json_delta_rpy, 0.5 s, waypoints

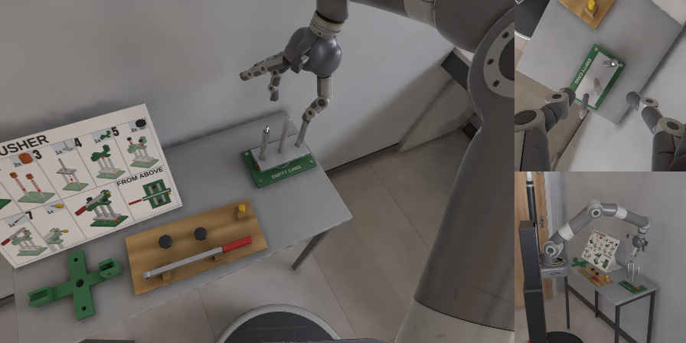R 657 32 263, -16 19 -97, 62 78 5, 71, tips 0 -47 181, 30 124 157, 0 47 183, -30 125 157. Base. Camera 169 170 804, 49 -8 -87, -4 -100 7

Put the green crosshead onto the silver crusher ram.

{"arm": {"position": {"x": 0.0, "y": -0.1, "z": -0.1}, "grip": 1.00, "thumb": {"thumb_x": 0.0, "thumb_y": -45.8, "thumb_z": -5.4}, "index": {"index_x": 0.0, "index_y": -0.1, "index_z": 0.1}, "middle": {"middle_x": 0.0, "middle_y": 43.0, "middle_z": -5.0}, "ring": {"ring_x": 0.0, "ring_y": 0.2, "ring_z": -0.1}}, "base": {"forward": 0.1, "left": 0.0, "turn_left": 0.0}}
